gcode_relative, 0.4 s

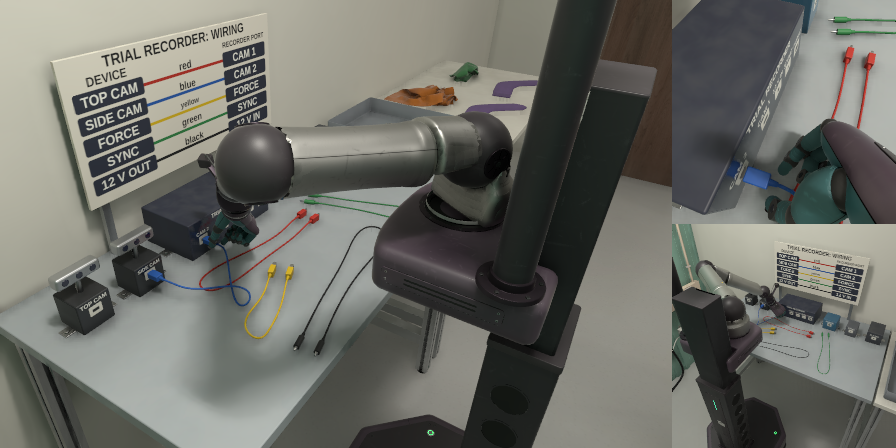R 573 50 849, 47 30 -83, 0 -94 -34, 13, tips 15 27 124, 15 66 125, 7 44 74, -10 40 66, -21 39 60. Base. Camera -123 731 1502, 42 -73 -54, -85 -52 3

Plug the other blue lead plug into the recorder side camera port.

G91 G1 X0.3 Y0.0 Z-0.7 A0.0 B0.0 C0.0 S7.1
M100 (thumb) -0.1 5.4 0.0
M100 (index) 0.1 -3.3 0.0
